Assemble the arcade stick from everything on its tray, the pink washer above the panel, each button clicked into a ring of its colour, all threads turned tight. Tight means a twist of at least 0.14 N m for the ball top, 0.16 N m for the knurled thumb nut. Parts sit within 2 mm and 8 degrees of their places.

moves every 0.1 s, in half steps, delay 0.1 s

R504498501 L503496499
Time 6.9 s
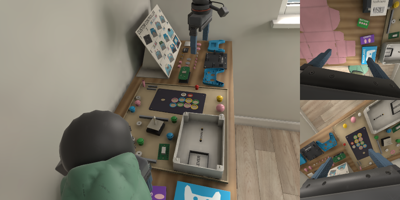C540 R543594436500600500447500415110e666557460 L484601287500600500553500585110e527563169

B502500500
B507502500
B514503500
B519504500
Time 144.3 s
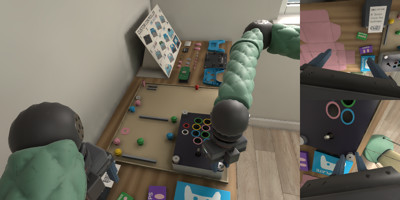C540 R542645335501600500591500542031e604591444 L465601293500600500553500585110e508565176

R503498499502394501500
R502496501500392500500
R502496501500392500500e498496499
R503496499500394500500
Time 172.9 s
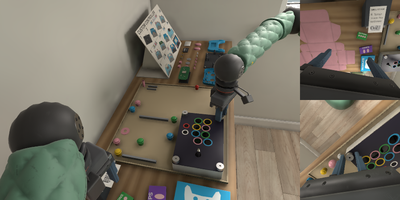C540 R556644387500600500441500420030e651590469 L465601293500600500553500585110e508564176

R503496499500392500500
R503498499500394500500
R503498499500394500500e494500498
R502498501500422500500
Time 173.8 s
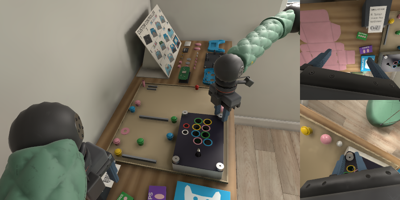C540 R556644387500600500542500409030e651589469 L465601293500600500553500585110e508564176

R502498501500534500500
R504498501500562500500
R504498501500588500500e497502501
R503498499500602500500 Le493502514
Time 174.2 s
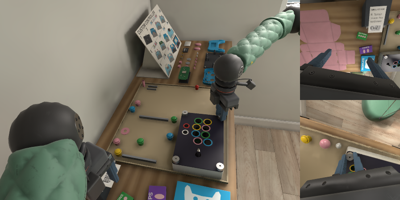C540 R556644387500600500517500401021e651589469 L465601293500600500553500585110e508564176

R503498499500606500500
R503498499499608502500
R503498499499608502500
R503498499500606500500
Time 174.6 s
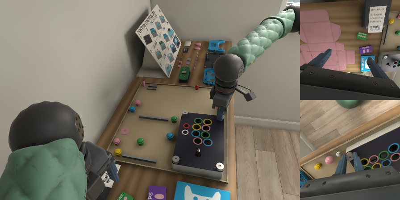C540 R556644387500600500441500419021e651589469 L465601293500600500553500585110e508564176

R503498499500608500500
R503498499500606500500
R503498499500606500500e496506499
R503498499499606502500
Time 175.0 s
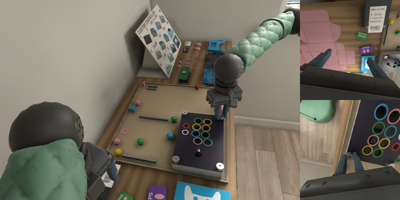C540 R556644387500600500401500488020e651591469 L465601293500600500553500585110e508564176

R503498499499606502500
R503498499500608500500
R501498498500608500500e491508496
R501498498499608502500
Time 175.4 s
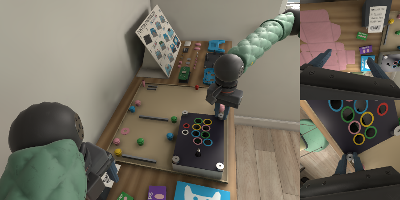C540 R556644387500600500423500563020e651592469 L465601293500600500553500585110e509565176

R501498498499606502500
R503498499500608500500e496504499
R503498499500608500500
R501498498500608500500
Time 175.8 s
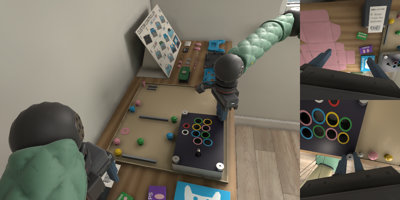C540 R556644387500600500493500600020e651592469 L465601293500600500553500585110e509565176

R502498501500608500500
R502498501499608502500
R502498501500608500500e495508497
R502498501500608500500
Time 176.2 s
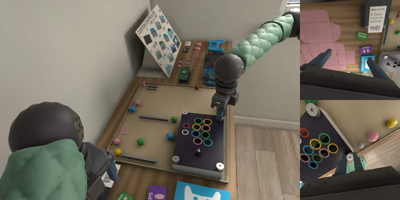C540 R556644387500600500568500573020e651594469 L465601293500600500553500585110e508565176

R502498501500606500500
R503498499500606500500e492510497
R503498499500606500500
R503498499500596500500
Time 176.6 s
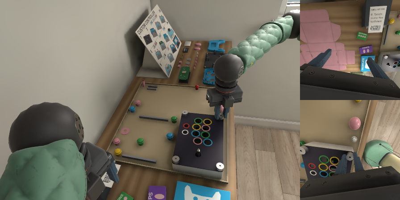C540 R556644387500600500600500501020e651595469 L465601293500600500552500585110e508564175

R503498499500554500500
hold
hold
R504498501500478500510
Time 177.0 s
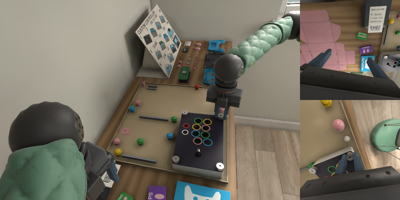C540 R556644387500600500591500458020e651596469 L465601293500600500553500585110e508564176

R504498501500452500500e496496499
R503498499500426500500
R503498499500404500500
R502496501500394500500e494496498
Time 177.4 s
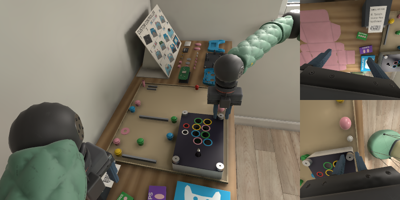C540 R556644387500600500599500489030e651595469 L465601293500600500553500585110e509565176

R503496502500392500500
R502496501500394500500
R503498499500392500500
R503498499499390502500e497494501
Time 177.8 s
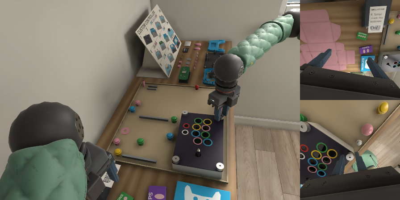C540 R556644387500600500577500564030e651594469 L465601293500600500553500585110e508564176

R502498501499392502500
R502496501502396501500
R503496499502394501500
R503498499500392500500e496496499
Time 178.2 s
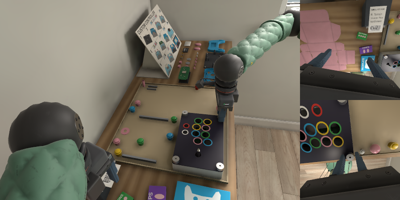C540 R556644387500600500505500600030e651593469 L465601293500600500553500585110e508565176

R502498501500392500500
R502498501500392500500
R503498499500394500500
R503496499500394500500e496496499
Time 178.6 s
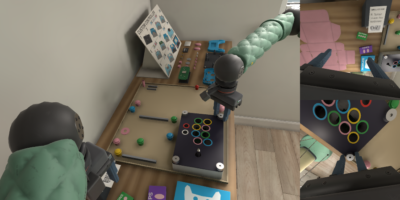C540 R556644387500600500430500571030e651592469 L465601293500600500553500585110e508565176

R503498499500392500500
R503498502500394500500
R503498502500396500500
R502496501500392500500e494496498
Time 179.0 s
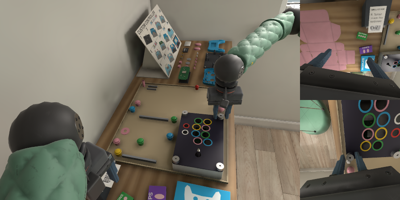C540 R556644387500600500400500499030e651591469 L465601293500600500553500585110e508565176

R503498499500390500500
R503498499500390500500
R503498499500394500500
R502496501500392500500e492498497
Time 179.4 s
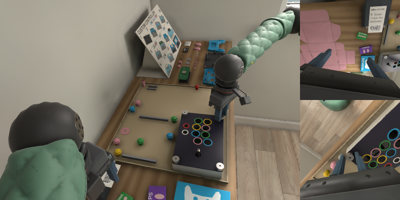C540 R556644387500600500432500426030e651590469 L465601293500600500553500585110e508564176

R502498501500394500500
R503498499500394500500
R503498499500396500500e492500497
R503496499500422500500
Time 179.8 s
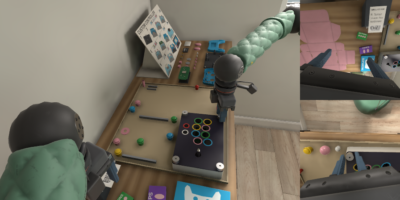C540 R556644387500600500508500400030e651590469 L465601293500600500553500585110e508564176

R503498499500462500500
hold
R502498501
hold
